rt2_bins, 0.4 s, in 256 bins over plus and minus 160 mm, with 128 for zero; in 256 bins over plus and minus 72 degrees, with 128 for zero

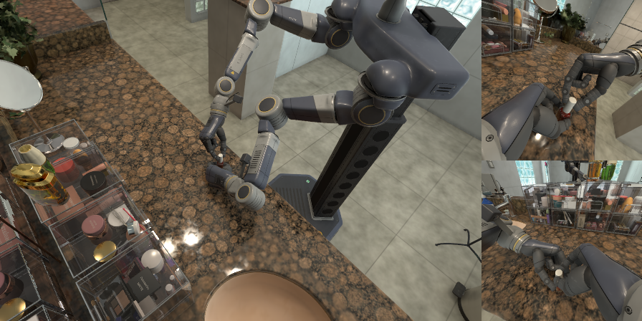R 496 194 68, -36 50 -79, 76 64 6, 2, tips 15 35 124, 16 59 125, 7 45 63, -10 43 56, -22 42 51. L 494 200 25, -9 -83 -56, -99 11 0, 11, tips 15 -29 124, 15 -65 125, 7 -45 63, -10 -42 56, -22 -42 51. Camera 486 788 787, -7 -62 -78, -100 1 8

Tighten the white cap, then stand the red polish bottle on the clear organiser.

0 127 127 128 129 128 90 255 128 128 128 128 128 128 128 128 128 128 128 128 128 128 128 127 129 127 128 128 133 255 128 128 128 128 129 127 128 128 128 127 127 128 128 128 128
